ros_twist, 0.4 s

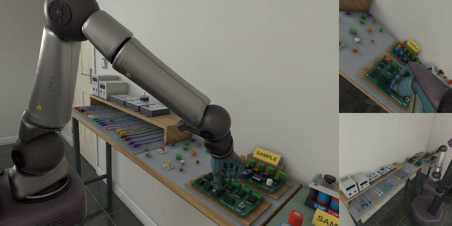R 439 -295 43, -2 0 -100, 99 12 -2, 0, tips 14 41 124, 17 52 125, 7 44 68, -10 41 60, -21 40 55. Base. Camera -22 -580 375, 65 72 -24, 75 -66 6

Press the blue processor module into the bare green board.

twist: {linear: {x: 0.008, y: -0.003, z: 0.038}, angular: {x: -0.02, y: -0.01, z: 0.00}}
gripper: {position: 0.000}
thumb: {thumb_x: 0.000, thumb_y: 0.000, thumb_z: 0.000}
index: {index_x: 0.000, index_y: 0.000, index_z: 0.000}
middle: {middle_x: 0.000, middle_y: 0.000, middle_z: 0.000}
ring: {ring_x: 0.000, ring_y: 0.000, ring_z: 0.000}
little: {little_x: 0.000, little_y: 0.000, little_z: 0.000}
cmd_vel: {linear: {x: 0.000, y: 0.000}, angular: {z: 0.000}}
